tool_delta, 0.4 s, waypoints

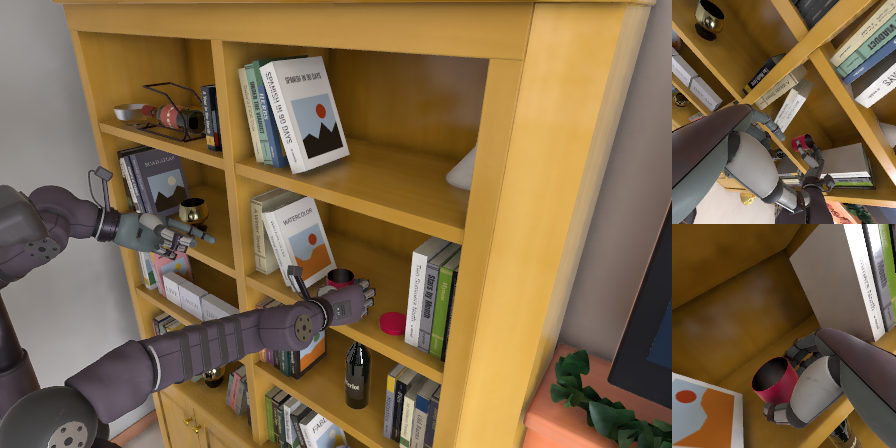R 14 558 839, -6 37 93, 99 -8 9, 53, tips 15 8 140, 21 77 141, 4 77 141, -13 75 137, -27 71 121. L -256 397 749, 95 24 -19, -8 -41 -91, 55, tips 15 7 140, 15 -90 140, 7 -35 79, -9 -32 70, -22 -32 63. Camera 1934, 0 43 90, 100 -1 0

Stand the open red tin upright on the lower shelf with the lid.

R491500504500500500485t501538490i499475493m501486495r501494498l500500500 L500500500500500500501t500500500i500500500m500500500r500500500l500500500
